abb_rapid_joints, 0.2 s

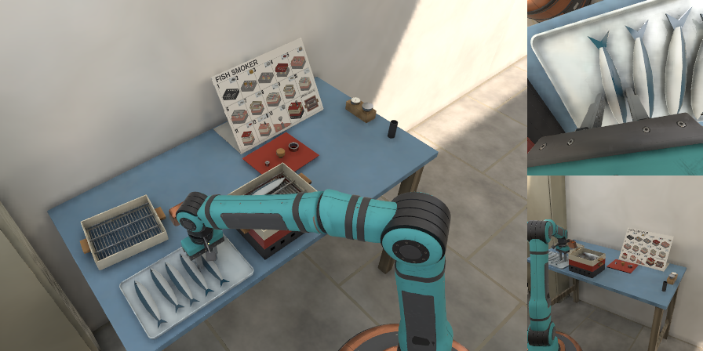R joints -45 8 105 0 67 31, 523 464 824, 0 0 -100, -24 97 0, 38. Base. Camera -237 556 1933, 65 -24 -72, -38 -92 -3
MoveAbsJ [-45.1,8.2,104.7,-0.2,67.1,31.1], vmax, fine, tool0;
g_MoveTo 37.8;
Set_base [0.0,0.0,0.0];

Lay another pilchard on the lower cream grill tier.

MoveAbsJ [-45.1,8.3,104.6,-0.2,67.2,31.1], vmax, fine, tool0;
g_MoveTo 34.8;
Set_base [-0.1,0.2,0.0];
